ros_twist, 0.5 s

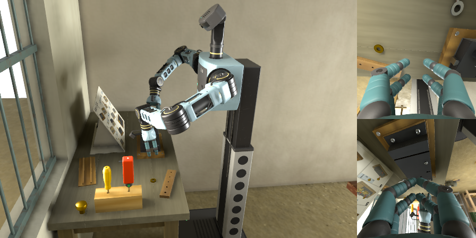R 359 -178 160, 16 55 -82, -96 28 0, 0, tips 18 -6 131, 19 7 130, -19 5 130, -19 -8 130. L 374 92 95, -16 -2 -99, 6 -100 1, 25, tips 19 21 131, 19 -21 131, -19 -20 131, -19 21 131. Base. Camera 440 1355 830, -14 -90 -40, -99 14 2

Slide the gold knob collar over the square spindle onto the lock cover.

right_twist: {linear: {x: 0.000, y: 0.001, z: 0.000}, angular: {x: 0.00, y: 0.00, z: 0.00}}
right_gripper: {position: 0.000}
right_thumb: {thumb_x: 0.000, thumb_y: 0.000, thumb_z: 0.000}
right_index: {index_x: 0.000, index_y: 0.000, index_z: 0.000}
right_middle: {middle_x: 0.000, middle_y: 0.000, middle_z: 0.000}
right_ring: {ring_x: 0.000, ring_y: 0.000, ring_z: 0.000}
left_twist: {linear: {x: -0.020, y: 0.186, z: -0.053}, angular: {x: 0.00, y: 0.01, z: 0.10}}
left_gripper: {position: 0.025}
left_thumb: {thumb_x: 0.000, thumb_y: 0.000, thumb_z: 0.000}
left_index: {index_x: 0.000, index_y: 0.000, index_z: 0.000}
left_middle: {middle_x: 0.000, middle_y: 0.000, middle_z: 0.000}
left_ring: {ring_x: 0.000, ring_y: 0.000, ring_z: 0.000}
cmd_vel: {linear: {x: 0.000, y: 0.000}, angular: {z: 0.000}}
